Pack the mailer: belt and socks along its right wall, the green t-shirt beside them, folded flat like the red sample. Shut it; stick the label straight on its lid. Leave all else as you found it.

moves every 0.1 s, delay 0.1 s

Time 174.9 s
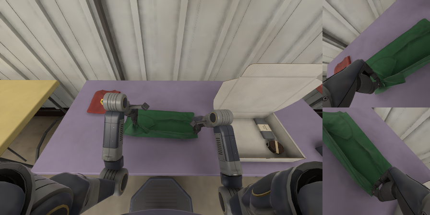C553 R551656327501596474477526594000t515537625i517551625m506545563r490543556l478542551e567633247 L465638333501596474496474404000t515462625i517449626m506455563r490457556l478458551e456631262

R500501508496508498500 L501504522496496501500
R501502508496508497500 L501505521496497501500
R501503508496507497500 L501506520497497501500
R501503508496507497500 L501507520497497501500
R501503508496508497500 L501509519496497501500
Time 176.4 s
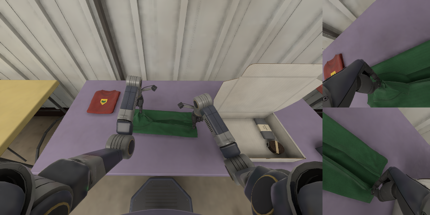C553 R552663339501587451524547585000t514537625i517551625m506545563r490543556l478542551e577625271 L467656362501587451516452414000t515462625i517449625m506455563r490457556l478458551e461616289

R500506502497506497500 L500515506497497501500
R500505501497505497500 L500513505498498501500
R500504501497504497500 L500511503498498501500
R500503500498503498500 L500508501498499501500
R500502499499502498500 L500505500499499501500
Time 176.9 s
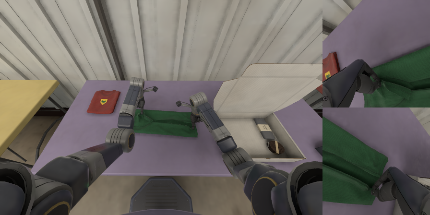C553 R552666340501584446535551579000t514537625i517551625m506545563r490543556l478542551e576623276 L467663365501584446520447418000t514462625i517449625m506455563r490457556l478458551e461612294

hold
hold
hold
L500500499
hold
hold
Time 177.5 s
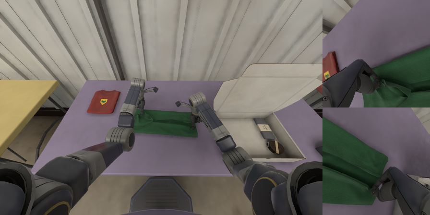C553 R552666340501584445536551578000t514537625i517551625m506545563r490543556l478542551e576622277 L467664366501584445521446418000t514462625i517449625m506455563r490457556l478458551e461611295

hold
R500499501503501500500i509460474 L499499500502500500500i509539474
R500499502505501500500t505532484i506471483m500500502r500499502l500499501 L499500501505499501500t505468484i506528484m500500502r500501502l500501501
R501499501506501500500t502509495i501495496m500500506r500498506l501498505 L500501502506499501500t502491495i501505496m500501507r500501504l501502505
R501499501506501501500t501492499i499513500m500499510l500499506 L500501502505499501500t501508499i499486500m500501507r500502508l500501506
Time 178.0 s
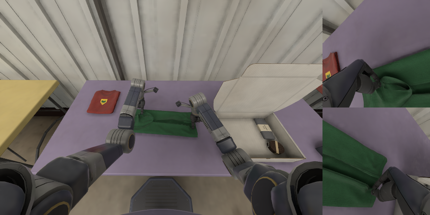C553 R552666341501586449537547580000t514537625i517551625m506545564r490542557l478541551e576623276 L467665367500586449522451416000t514462625i517449625m506455564r490458557l478459551e461612293

Rt501490500i498516500m500498508l501498507 Lt500511500i498484500m500500506r500501505l501502507
Rt501488500i498517500r500500502l501499504 L500499499501500500500t500514500i498483500m500500502
Rt500493500i499508500m500500502r500500502l501499503 Lt500507500i499493500m500500502r500500502
Rt500498500i500501500 Li500499500m500500502l500500501
Rr500500502 Lt500499501m500500502r500500502
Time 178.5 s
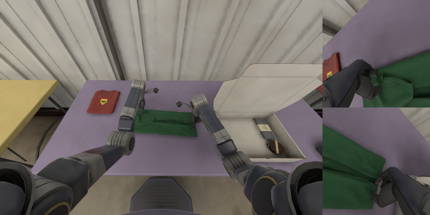C553 R552667341499588453537544582014t515526624i515568625m506543573r490541563l479539559e576624274 L467665367500588453523454414015t515474624i515432625m506456571r490460563l479461559e461614292

Rr500500502 Lm500500502r500500502
Rt500501500 Lm500500502
Rr500500502
L499500499
hold
L499500499
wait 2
R500499500503500499500 L500499500503501500500
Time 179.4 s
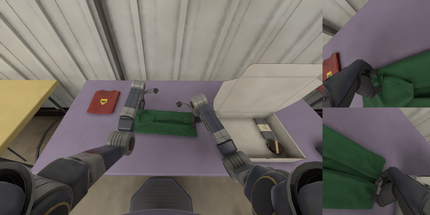C553 R552666341499588453537544582013t515527624i515567625m506543574r490540566l479539560e576624274 L467665367500588453523454414013t515473625i515433625m506456574r490460566l479461559e461614292

R501499501505500499500 L500499501506501500500
R501499501508500500500 L500499502508502499500
R501499502510499500500e501506486 L500499503511503499500
R502500502511499499500 L501499503512503499500
R502500502511500499500t500501500 L501499503511502499500
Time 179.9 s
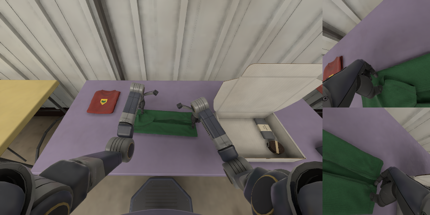C553 R553666343500594465537532587013t515527624i515567625m506543574r490540566l479539560e576626269 L467665369499594466519467408013t515473625i515433625m506456574r490460566l479461559e460618287

R502500503511500500500t500507499i500494499m500500499r500500499l500500499 L500499504511502499500
R502500503512499500500t500512497i501489497m500500497r500500497l501500497 L500500504512503499500
R503499503512499500500t501513496i502487496 L500500506512503499500
R504499505511499500500t501507498i501494498m500500497r500500497 L500500508511503499500
R505499507511498500500t500499501i500501501m500500497r500500497l501500497 L499500510510504500500
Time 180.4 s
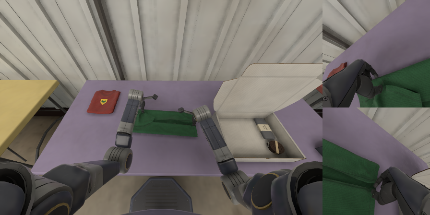C553 R555667346500599486536513592000t516539621i517555622m507543571r490540564l479539557e572631258 L467665374500599487514487402013t515473625i515433625m506456574r490460566l479461559e459624279

R507499509511497500500t499495502i499505502m500500497 L499500512509504500500
R507499509510496500500t499495502i499505502m500500497r500500497 L500500513509504499500
R506498508510496500500r500501498l500501499 L500500512509504499500
R504495506507496500500t500492502i499508502m500500506r500500505l499501504 L499497510508503500500
R502491505504496499500 L497493509505502500500
